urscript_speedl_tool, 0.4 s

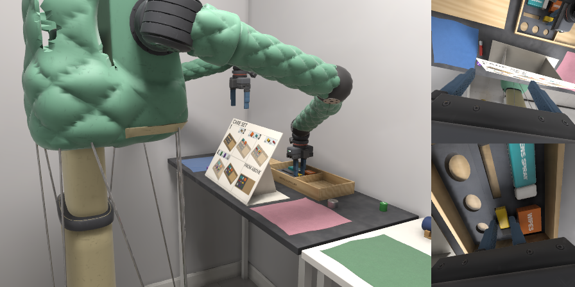R 367 499 1648, 0 100 0, 90 0 44, 26. L 106 201 1726, 0 100 0, 43 0 -90, 110. Base. Camera 537, 0 21 98, 100 1 0

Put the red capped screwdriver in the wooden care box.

speedl(in_tool([-0.001, -0.001, -0.087, 0.00, 0.00, 0.00]), a=5) # right
rq_move(195) # right
speedl(in_tool([0.000, 0.007, 0.000, 0.00, 0.00, 0.00]), a=5) # left
rq_move(0) # left
set_base([0.000, 0.000, 0.000])
